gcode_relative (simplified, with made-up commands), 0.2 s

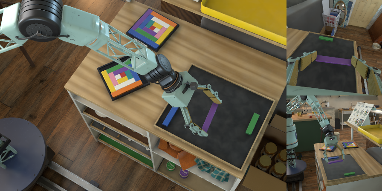R 541 -1010 860, 6 -69 -72, -100 -9 0, 148. Base. Camera -67 -1173 2293, 35 29 -89, 51 -86 -8

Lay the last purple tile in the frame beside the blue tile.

G91 G1 X7.5 Y33.9 Z5.3 A0.0 B0.0 C4.4 S142.6
